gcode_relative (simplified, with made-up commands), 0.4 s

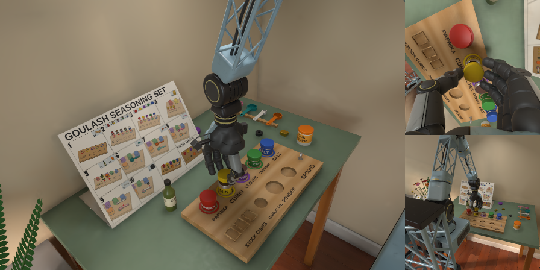R 592 45 102, 0 0 -100, 95 -32 0, 44, tips 0 -32 176, 30 30 178, 0 36 178, -30 30 178. Camera 166 518 686, 60 -55 -58, -70 -72 -5

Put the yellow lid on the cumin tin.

G91 G1 X-0.2 Y0.7 Z-13.5 A0.0 B0.0 C0.0 S29.8
M100 (thumb) 0.0 -2.4 0.9
M100 (index) 0.0 1.3 -0.1
M100 (middle) 0.0 0.9 0.9
